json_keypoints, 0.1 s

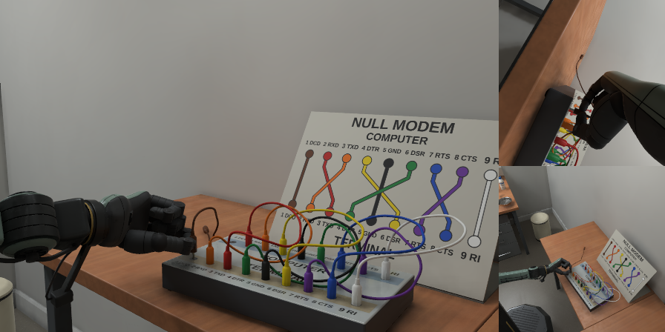R 298 -445 77, -3 -97 -24, 100 -4 4, 0, tips 23 43 129, 26 66 131, 8 54 75, -13 52 67. Base. Camera -465 -399 326, 97 -17 -17, -17 -99 0
{"arm": {"points": [301.3, -328.8, 105.4, 287.9, -445.0, 76.7, 307.8, -445.8, 77.5], "thumb": [23.2, 42.9, 128.5], "index": [25.6, 66.2, 131.0], "middle": [8.2, 54.3, 75.5], "ring": [-13.4, 52.2, 66.9]}, "base": [0.0, 0.0, 0.000]}

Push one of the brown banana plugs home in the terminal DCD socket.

{"arm": {"points": [301.3, -328.9, 96.5, 287.7, -445.0, 67.6, 308.0, -445.8, 68.4], "thumb": [25.2, 55.9, 122.5], "index": [26.6, 55.2, 124.0], "middle": [8.2, 53.5, 76.1], "ring": [-13.3, 52.2, 66.8]}}
